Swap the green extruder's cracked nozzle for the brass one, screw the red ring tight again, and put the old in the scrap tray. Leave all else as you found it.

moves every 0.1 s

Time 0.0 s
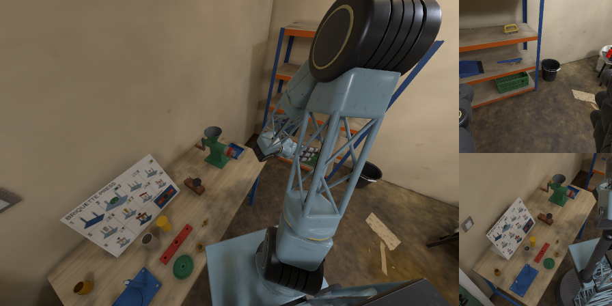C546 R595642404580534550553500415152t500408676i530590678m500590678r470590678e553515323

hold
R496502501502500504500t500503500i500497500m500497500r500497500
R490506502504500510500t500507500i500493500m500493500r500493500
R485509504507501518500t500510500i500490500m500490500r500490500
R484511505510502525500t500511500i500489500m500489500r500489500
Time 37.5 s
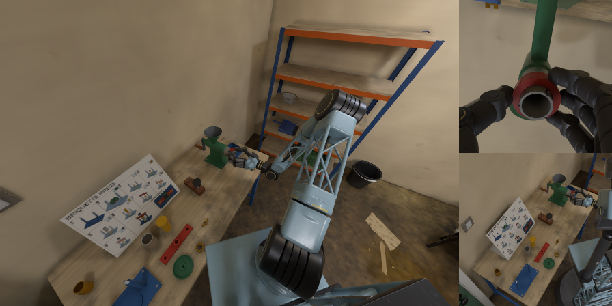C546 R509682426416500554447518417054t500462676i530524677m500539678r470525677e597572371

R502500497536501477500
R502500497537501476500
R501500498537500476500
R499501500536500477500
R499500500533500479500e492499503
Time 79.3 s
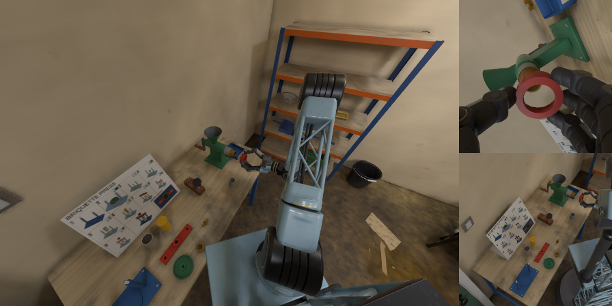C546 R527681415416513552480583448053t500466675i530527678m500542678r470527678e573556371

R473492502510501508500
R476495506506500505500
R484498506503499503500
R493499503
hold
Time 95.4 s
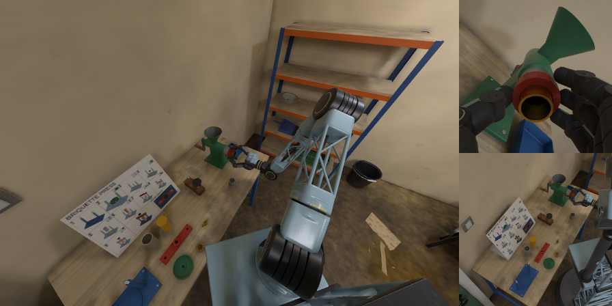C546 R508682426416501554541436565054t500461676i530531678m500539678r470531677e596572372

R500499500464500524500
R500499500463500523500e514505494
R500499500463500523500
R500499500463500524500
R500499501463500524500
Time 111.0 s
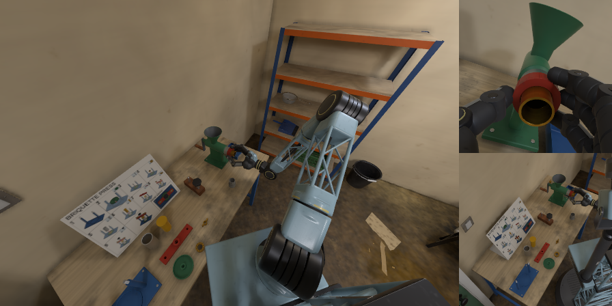C546 R507681426415500553552476582054t500462676i530523677m500539679r470526678e599573371

R501501501473501517500
R501501501479500513500
R501501500483500510500
R501501500485500509500
R501501500486500509500
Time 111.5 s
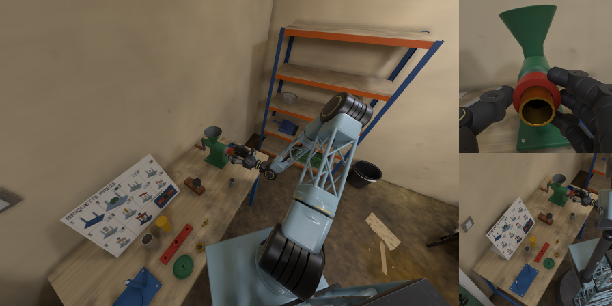C546 R507681426416500554553521583054t500462676i530523677m500539679r470526678e602574369

R501501500486500509500
R500501500486500509500
R500501500486500509500
R500501500486500509500
R500501500486500509500e508504497
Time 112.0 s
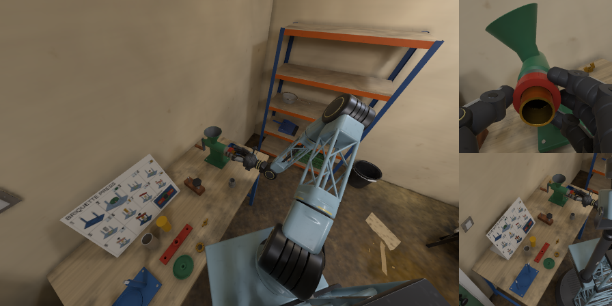C546 R507681426416500554547549574054t500462676i530523677m500539679r470526678e605575369

R500501500486500509500
R500501500485500509500i500494498m500482496r500489496
R500501500485500509500
R500501499485500510500
R500501499486500509500
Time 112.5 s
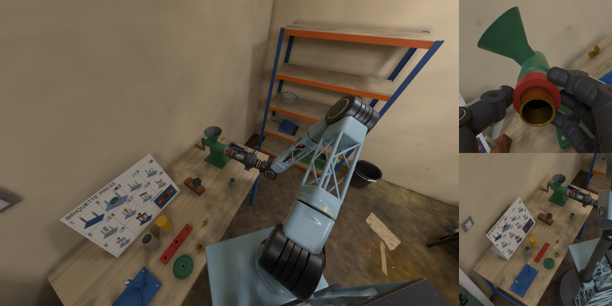C546 R507681427416500554537572558053t500462676i530522677m500539679r470526678e607576367

R500502499489500507500
R500501499492500505500
R500500500501500500500i500497499
R500500500503500498500
hold
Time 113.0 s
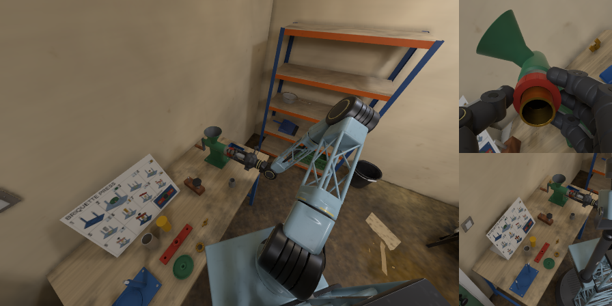C546 R507681427416500554534577554053t500463676i530522676m500539679r470526677e608577367

hold
hold
R500500500497500501500t500520494m500484497r500491497
R500500500496500503500t500509498i500499500m500493499r500496499
R500500500497500502500t500499500i500501500m500501500r500499500
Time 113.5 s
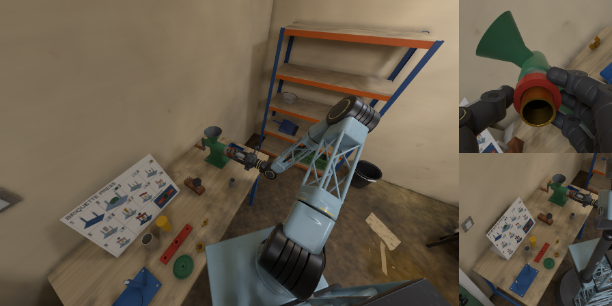C546 R507681427416500554532580551054t500462676i530522676m500540679r470527677e608577367

Rr500499500
Ri500502500m500501500r500501500
Rt500499500m500501500
Rt500498500i500503500m500502500r500502500
Rt500494500i500509501m500506500r500508500
Rt500490500i500517501m500508500r500517500
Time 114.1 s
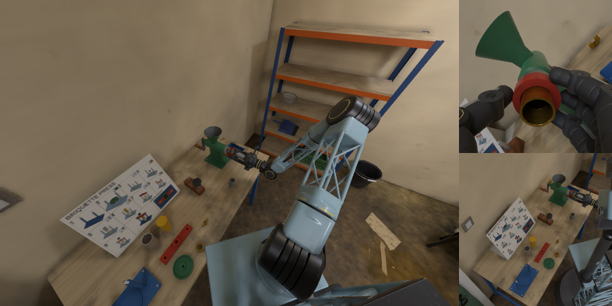C546 R507681427416500554532580550060t500459676i530526677m500543679r470530678e608577367

Rt500492500i500520501r500517500
Rt500496500i500514500m500502499r500510500
Rt500501500i500507500m500499499
R505500496t500504500i500499500m500496499r500497500
R514500490m500495500
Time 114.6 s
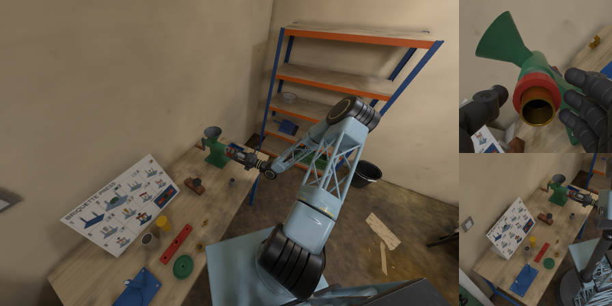C546 R507681426416500554532580550070t500453676i530544678m500547678r470544678e609576367

R522500484501498496500m500495500
R526501479504495490500t500504499m500498500
R522501479506491482500t500501500m500499500
R515502479508487476500m500499500
R509502481509484474500
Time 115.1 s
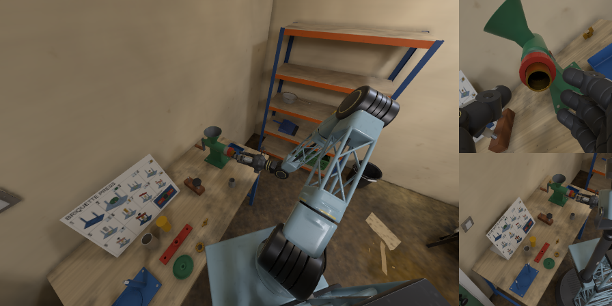C546 R518682416412516545543568560063t500456676i530542678m500543678r470542678e606562359

R505502482509483473500
R504501483508482473500
R501501482507481473500
R499501481505480473500e455459482
R497501479504481472500
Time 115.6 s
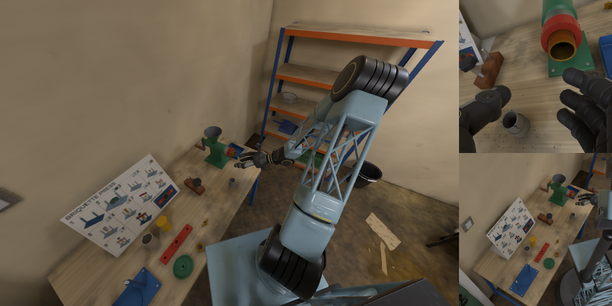C546 R520684406417552522545537582063t500456676i530542678m500542678r470542678e587540350

R495500476504482472500
R493500474505483471500
R492500474507483472500
R492500476510482473500
R491503478511481476500e461479476
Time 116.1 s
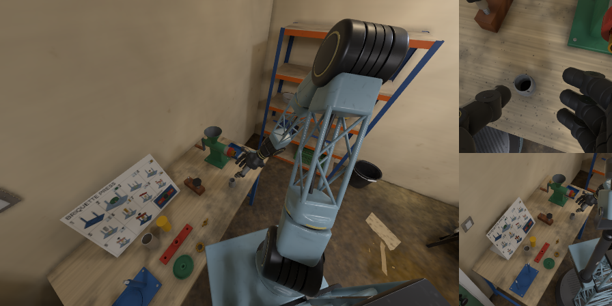C546 R517685393446584509528508596063t500456676i530542678m500542678r470542678e561523337

R489507481510481479500e467487485
R489513487507484484500e475496497
R490517493504489490500
R493516497502495495500
R497508499501498498500
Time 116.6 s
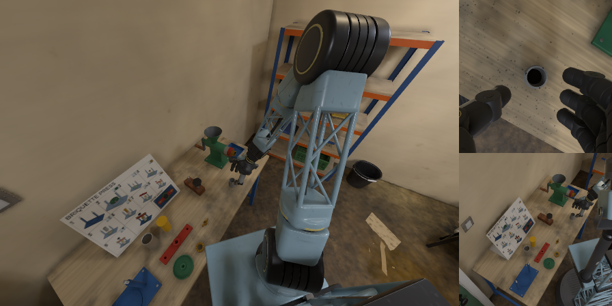C546 R513691386465593509505492600063t500456676i530542678m500542678r470542678e552521336

hold
hold
hold
R498505501t500502500i500498500m500497500r500498500
R495510501t500504500i500499500m500498500
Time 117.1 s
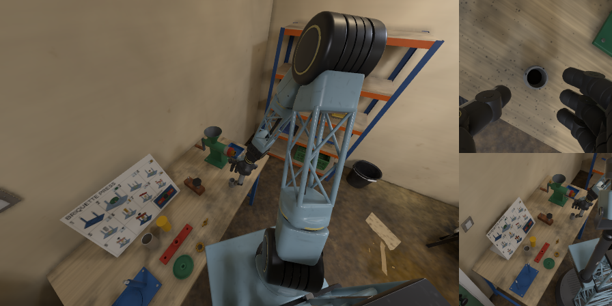C546 R512692387466594509505492600062t500456676i530542678m500542678r470542678e551522338

R493517502t500501500m500499500r500499500
R493520503t500502500i500499500m500499500r500499500
R492522502
R492521502e514519524
R493516501500500500500i500499500m500499500e513516519
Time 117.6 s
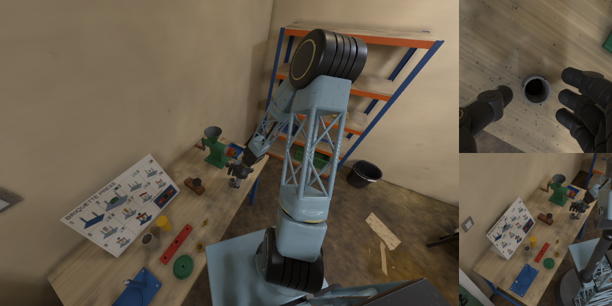C546 R509703388466594509505492600058t500459676i530540678m500540678r470540678e556530349

R496511501e510511512
R498505501e506506506
Re503502502
hold
hold
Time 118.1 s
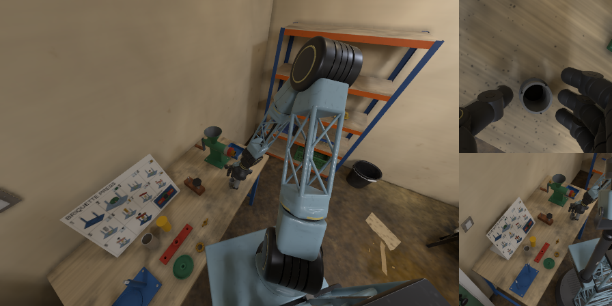C546 R507706388466594509505492600058t500459676i530540678m500540678r470540678e558533352

Rt500504500i500497500m500497500r500497500
Rt500507500i500493500m500493500r500493500
Rt500510500i500490500m500490500r500490500
Rt500512500i500489500m500488500r500489500
Rt500512500i500488500m500488500r500488500
Rt500501500i500500501m500499500r500500501
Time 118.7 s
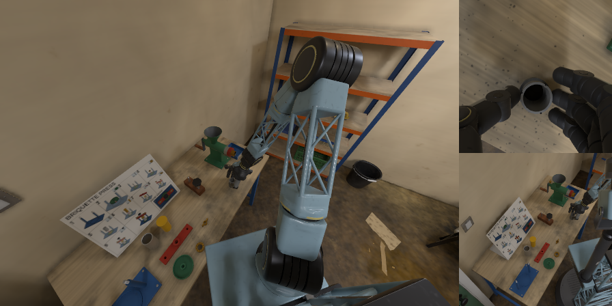C546 R507706388466594509505492600035t500470676i530528678m500528678r470528678e558533352

Rt500506498i500499500m500497499r500499500
Rt500514494i500496498m500493497r500496498
Rt500522491i500490496m500488496r500490496
Rt500520492
Rt500518494i500492498m500482495r500492498
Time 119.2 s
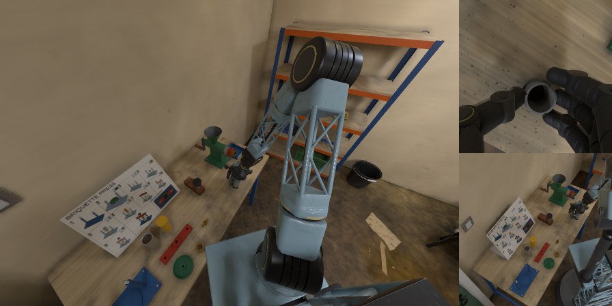C546 R507706388466594509505492600032t500477673i530520675m500533678r470520675e558533352

Rt500515495m500478494
Rm500476493r500496499
Rt500515495i500498500m500475493r500496499
hold
R501494501
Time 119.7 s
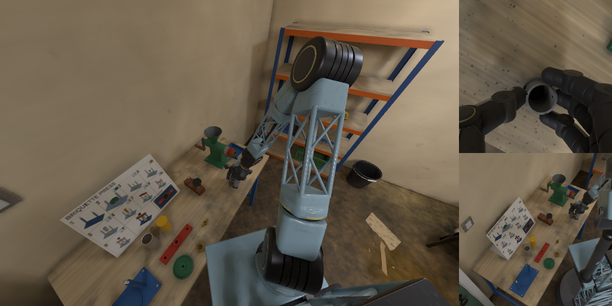C546 R507706388466594509505492600032t500477674i530515675m500532679r470517675e558533352

R503484503500501500500
R510474509501504502500e494481475
R520467519503508504500e510481471
R530468530504512505500e522486475
R532474536504515507500e529493483
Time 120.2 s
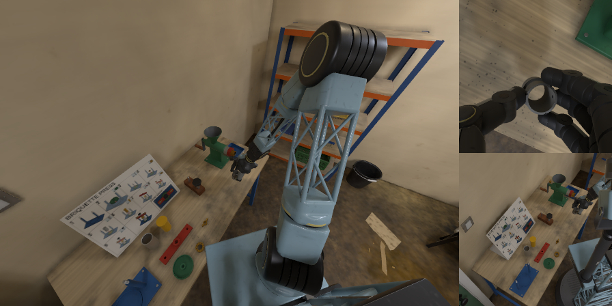C546 R515693396463592516516489598032t500477674i530515675m500532679r470515674e559525341

R531483539504516508500t500514495
R532487542505517508500m500477494r500500501
R528490543504518508500
R524492544504518508500e537514503
R519494545503518508500e536516506
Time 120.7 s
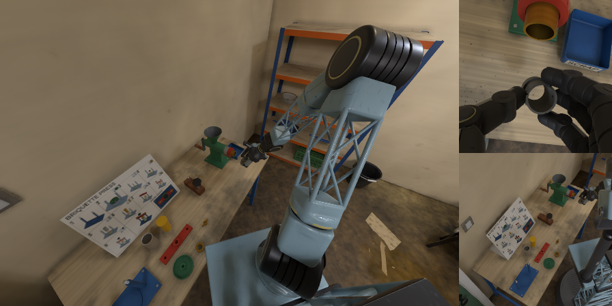C546 R530686418459584534546487588032t500477674i530515675m500532679r470515675e576528340

R516495545503518508500t500513496i500500501e533517508
R509495546502518508500i500501501e525518511
R503497548501519507500t500512496r500501500
R495499549499519505500t500512496m500479494
R484501549496518502500m500481495r500502501
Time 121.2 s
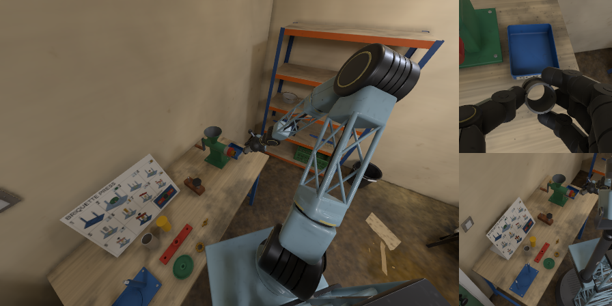C546 R533685443462579548574494567032t500476675i530516675m500532679r470515675e585537347

R475501544494515498500t500511497i500501501m500480495
R472502534493512495500m500479494e488518526
R470503525492509493500t500510497i500501500e472512527
R462505519492506491500i500501500m500483495e469513528
R467509514492504491500t500509497m500485496r500501500e473517526
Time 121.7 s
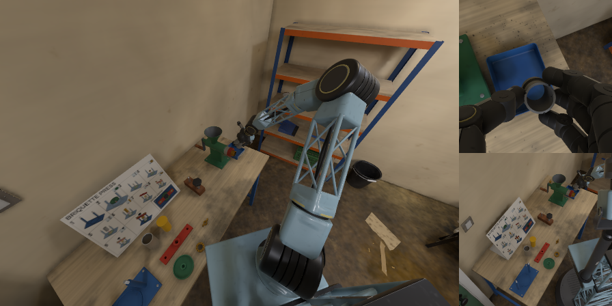C546 R520688459479588543585495552032t500475676i530517676m500531679r470516676e583548361

R476510509494502493500i500502500r500502500
R483507504496501495500t500508497m500483495
Rt500508498r500502501
hold
Rt500510497i500499500m500482495r500500501
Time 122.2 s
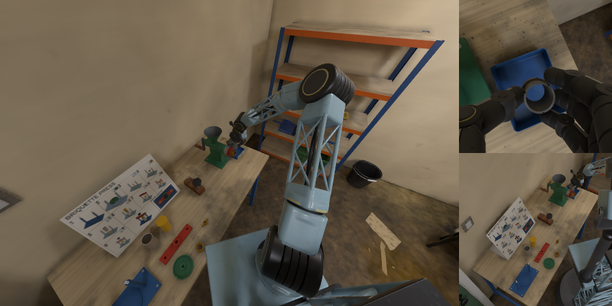C546 R512691462487592537586492551033t500474676i530518676m500530679r470518676e575552367

hold
R499502500t500512496r500498499
R498506500
R497511501
R497516501
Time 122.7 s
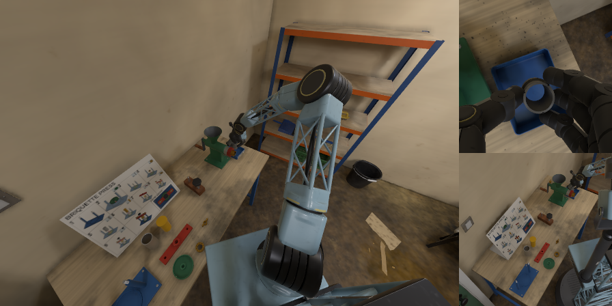C546 R512693462487592537586492551032t500474676i530517676m500530679r470517676e574553368

R498519501t500511496r500501500
R499520500e495510510
R500517500
R500512500
R499507500
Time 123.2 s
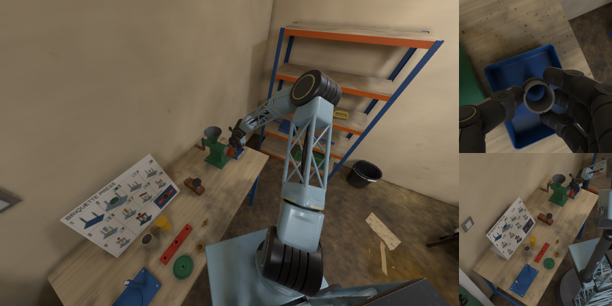C546 R511703462486592537586492551032t500475676i530517676m500530679r470518676e570558373

hold
R501499499
hold
hold
hold
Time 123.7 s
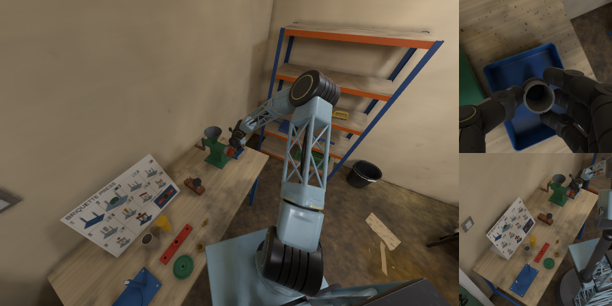C546 R511704462486592537586492551032t500475676i530517676m500530679r470518676e570558373

R500501500t500508497m500487496
R500501500t500503499m500495499
R500501500t500499500m500501500
Ri500501500r500501500
R500501500t500499500i500502500m500501500r500502500
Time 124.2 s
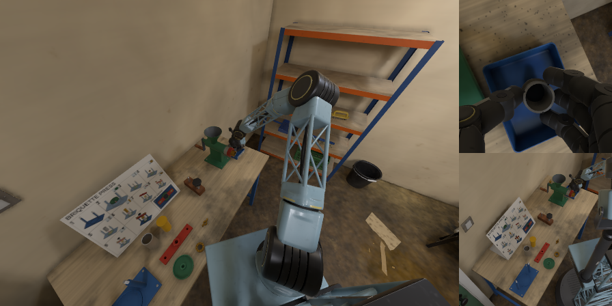C546 R511704462486592537586492551036t500473676i530517676m500532679r470518676e570559373

Rt500499500m500501500
Rt500497500i500504500m500503500r500504500
R500498499t500492499i500509501m500506499r500509501
R500494499t500490500i500514502m500508499r500513502
R501487498t500489500i500516502m500509499r500516502
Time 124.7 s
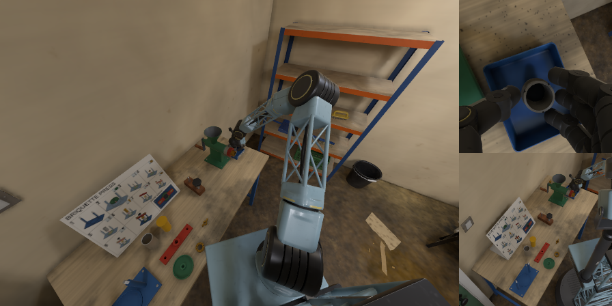C546 R511704462487592537586492551046t500467676i530526677m500537679r470526677e570558373

R502474496t500491500i500513501r500513501
R503462494m500502500e516482481
R503455491t500497500i500504500m500499500
R504456489m500498500
R504458489m500497500e515479475
